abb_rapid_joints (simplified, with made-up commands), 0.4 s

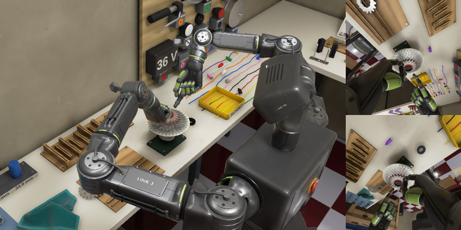R joints 107 52 -108 82 142 -79 110, 491 -171 210, -13 97 -20, -11 -22 -97, 0, tips 33 78 95, 29 110 122, 5 41 64, -10 37 59, -22 37 54. L joints 91 23 -83 92 108 -60 163, 482 -106 209, 7 -98 -21, 14 -19 97, 0, tips 33 -78 94, 29 -110 122, 5 -40 64, -10 -38 59, -22 -38 55. Torso joints 371. Base. Camera -211 768 1067, 47 -62 -63, -77 -64 5
T_ROB_R: MoveAbsJ [107.0,52.3,-107.7,82.2,141.9,-79.0,109.9], v10, fine, tool0;
T_ROB_R: g_MoveTo 0.0;
T_ROB_R: Set_thumb [33.0,78.2,94.5];
T_ROB_R: Set_index [28.6,109.5,121.5];
T_ROB_R: Set_middle [5.2,40.5,64.0];
T_ROB_R: Set_ring [-9.9,37.2,59.1];
T_ROB_R: Set_little [-22.0,37.5,54.3];
T_ROB_L: MoveAbsJ [90.6,23.3,-82.7,91.7,108.5,-59.5,163.0], v10, fine, tool0;
T_ROB_L: g_MoveTo 0.0;
T_ROB_L: Set_thumb [32.7,-77.9,94.2];
T_ROB_L: Set_index [28.9,-110.0,121.6];
T_ROB_L: Set_middle [5.4,-40.5,64.1];
T_ROB_L: Set_ring [-10.2,-37.5,59.1];
T_ROB_L: Set_little [-21.7,-37.9,54.6];
Set_torso [371.3];
Set_base [0.0,0.0,0.0];

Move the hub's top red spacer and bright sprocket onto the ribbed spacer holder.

T_ROB_R: MoveAbsJ [105.8,52.2,-107.7,82.5,141.5,-77.8,109.4], v30, fine, tool0;
T_ROB_R: Set_thumb [32.8,78.2,94.1];
T_ROB_R: Set_index [28.6,108.8,121.7];
T_ROB_R: Set_middle [5.2,39.7,63.9];
T_ROB_R: Set_ring [-10.0,37.4,59.7];
T_ROB_R: Set_little [-21.8,37.5,54.1];
T_ROB_L: MoveAbsJ [89.7,23.3,-83.2,91.9,107.7,-58.7,162.8], v30, fine, tool0;
T_ROB_L: Set_thumb [32.8,-78.1,94.6];
T_ROB_L: Set_index [28.8,-109.7,121.4];
T_ROB_L: Set_middle [5.4,-40.5,64.2];
T_ROB_L: Set_ring [-10.3,-37.9,58.9];
T_ROB_L: Set_little [-21.6,-37.6,55.1];
